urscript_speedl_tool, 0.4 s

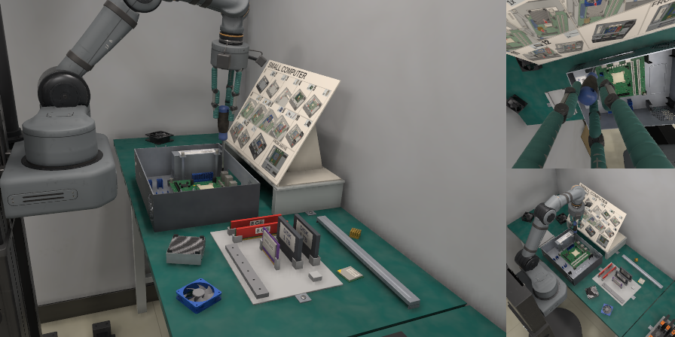R -67 277 1177, -6 99 12, 75 12 -65, 35. Base. Camera 491, 2 35 94, 100 -5 0

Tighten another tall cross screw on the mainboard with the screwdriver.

speedl(in_tool([0.007, -0.004, 0.001, 0.10, -0.26, -2.07]), a=5)
rq_move(255)
set_base([0.000, 0.000, 0.000])
